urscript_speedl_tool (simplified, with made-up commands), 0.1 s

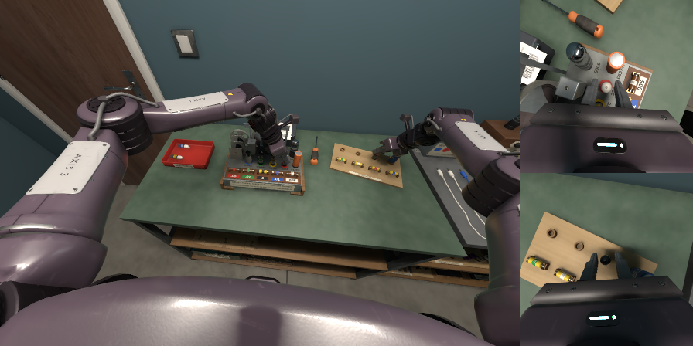R 525 552 534, -7 88 47, 99 0 15, 31. L 100 498 452, 46 88 8, 17 0 -99, 30. Base. Camera 609, 0 80 60, 100 0 0

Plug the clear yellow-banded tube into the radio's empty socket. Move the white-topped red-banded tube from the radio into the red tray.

right: speedl(in_tool([0.005, -0.002, 0.000, 0.00, 0.00, 0.00]), a=5)
right: rq_move(255)
left: speedl(in_tool([0.000, 0.000, 0.000, 0.00, 0.00, 0.00]), a=5)
left: rq_move(255)
set_base([0.000, 0.000, 0.00])
